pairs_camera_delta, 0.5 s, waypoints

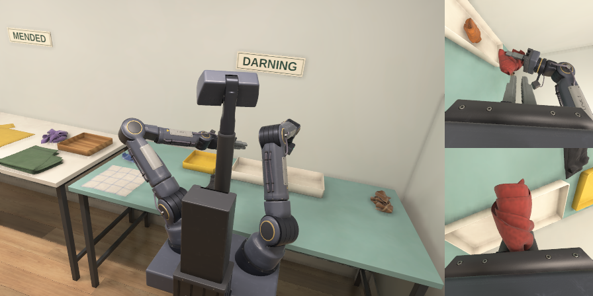R 297 44 1510, -14 64 76, -84 -49 25, 16. L 105 -11 1379, 88 10 47, 38 -76 -54, 9. Base. Camera 861, 8 -92 -40

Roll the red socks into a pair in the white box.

R: position x=+46 y=+14 z=+38 rotation rx=+5.2 ry=-9.4 rz=-18.2 grip=-6 | L: position x=+0 y=+0 z=+0 grip=+1 | base forward=+0 left=+0 turn_left=+0.0
